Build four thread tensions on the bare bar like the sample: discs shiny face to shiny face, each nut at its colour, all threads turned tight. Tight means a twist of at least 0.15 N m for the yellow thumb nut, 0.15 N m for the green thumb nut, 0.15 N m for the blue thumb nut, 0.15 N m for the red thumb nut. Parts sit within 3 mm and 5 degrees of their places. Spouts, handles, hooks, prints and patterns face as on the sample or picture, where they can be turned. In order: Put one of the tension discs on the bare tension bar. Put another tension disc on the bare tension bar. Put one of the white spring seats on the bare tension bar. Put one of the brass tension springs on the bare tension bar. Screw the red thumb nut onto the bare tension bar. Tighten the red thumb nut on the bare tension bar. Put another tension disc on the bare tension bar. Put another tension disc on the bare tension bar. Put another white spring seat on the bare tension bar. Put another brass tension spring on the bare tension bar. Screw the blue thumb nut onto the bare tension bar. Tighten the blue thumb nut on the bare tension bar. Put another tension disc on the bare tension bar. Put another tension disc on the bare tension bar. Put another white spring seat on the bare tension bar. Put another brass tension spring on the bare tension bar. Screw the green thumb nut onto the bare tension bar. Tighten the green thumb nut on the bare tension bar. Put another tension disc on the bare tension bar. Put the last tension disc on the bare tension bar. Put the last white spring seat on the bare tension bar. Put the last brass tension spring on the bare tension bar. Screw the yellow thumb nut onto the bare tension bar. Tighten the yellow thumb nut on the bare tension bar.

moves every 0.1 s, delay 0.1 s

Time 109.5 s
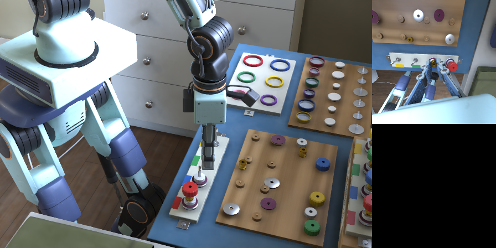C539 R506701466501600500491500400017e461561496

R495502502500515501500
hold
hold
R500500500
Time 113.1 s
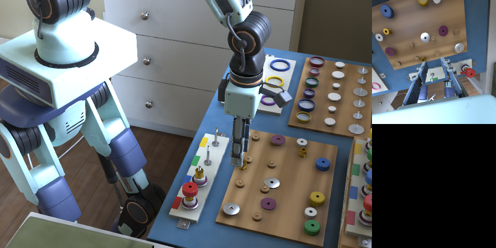C539 R528701471499600500467500406041e474567498

R551509511
R551511510
R550512510
R548513510
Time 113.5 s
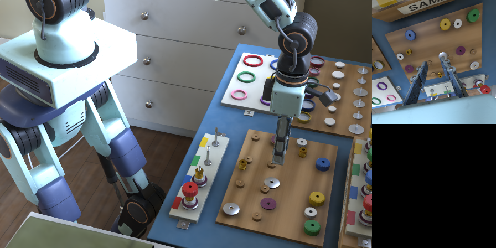C539 R551705475499600500467500406041e488578499

R544512509
R537510507
R525507505
R515504503
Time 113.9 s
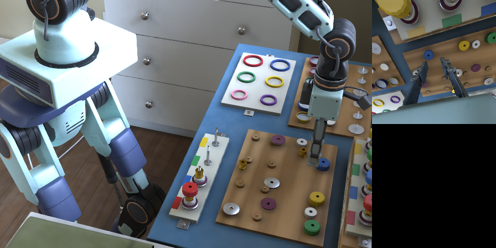C539 R570710479499600500467500406041e500592500

R508502501
R503500500500501499500
hold
hold
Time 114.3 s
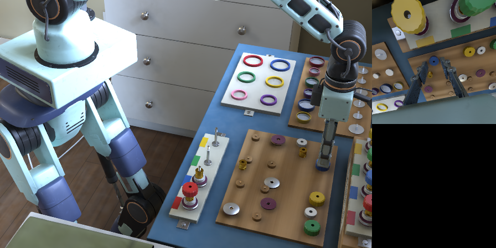C539 R575711480500600500467500406041e503596501

hold
hold
hold
R500504500
R500508500
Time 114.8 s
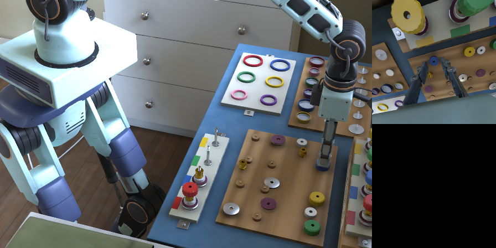C539 R575711480500600500466500406041e502595501

R500511500
R500512500
R500510500
R500507500
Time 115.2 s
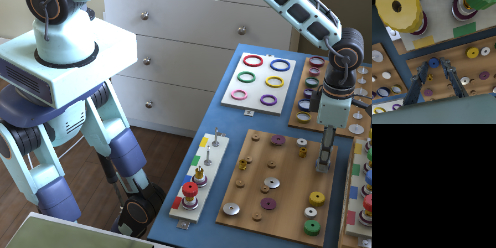C539 R575716480500600500466500406041e504598500

R500503500
R500501500
R500500500500500500478
hold
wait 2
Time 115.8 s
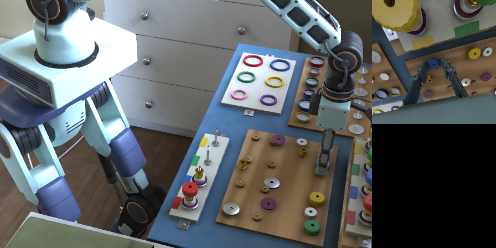C539 R575717480500600500466500406041e504599500

hold
hold
hold
hold
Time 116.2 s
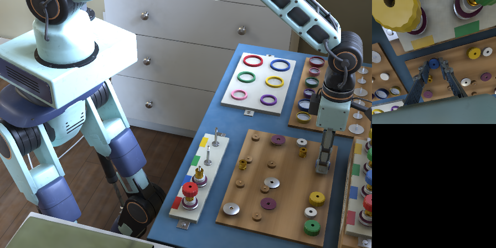C539 R575717480500600500466500406031e504599500

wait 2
R500494500
R499487500
R495478499
R488473498
